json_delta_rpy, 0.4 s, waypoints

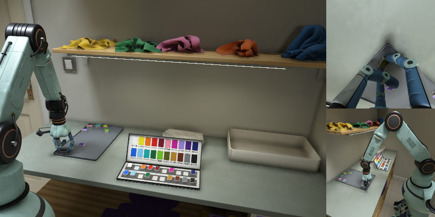R 414 106 842, -1 0 -100, 98 19 -1, 34, tips 0 28 102, 21 11 147, -20 11 147. Base. Camera -494 -592 1476, 91 20 -36, 22 -98 2

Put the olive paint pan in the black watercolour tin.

{"arm": {"position": {"x": -4.9, "y": -37.8, "z": 29.3}, "rotation": {"roll": 0.0, "pitch": -0.1, "yaw": 6.0}, "grip": 0.13, "thumb": {"thumb_x": 0.0, "thumb_y": -0.1, "thumb_z": -0.1}, "index": {"index_x": -9.7, "index_y": -1.1, "index_z": -3.1}, "middle": {"middle_x": 10.0, "middle_y": -0.7, "middle_z": -2.9}}, "base": {"forward": 0.0, "left": -0.2, "turn_left": 0.0}}
